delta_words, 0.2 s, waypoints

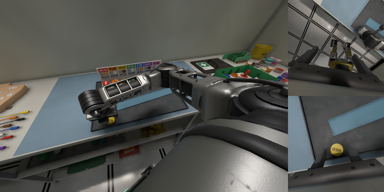R -176 417 259, -9 94 34, 96 0 26, 62. L -282 88 40, 0 100 0, 80 0 60, 110. Base. Head -37 46. Camera 462, 0 72 70, 100 0 0

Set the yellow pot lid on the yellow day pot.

R right 1 down 3 near 2 tipaway 0 L right 0 B500500500 E500500
